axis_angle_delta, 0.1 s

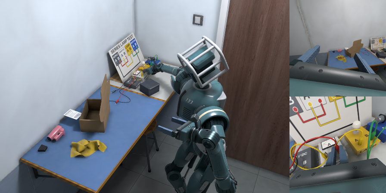R 149 -922 74, 51 -72 -48, -81 -58 1, 11. L 329 338 550, 68 -73 -7, -72 -65 -25, 110. Base. Camera 659 1361 1460, -18 -80 -58, -98 22 0

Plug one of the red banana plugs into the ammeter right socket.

right position: -0.1 0.1 -1.8; rotation: 0.93 0.36 0.00 1.8; gripper: 0.0
left position: 0.0 -0.1 0.0
base: 0.0 0.0 0.0
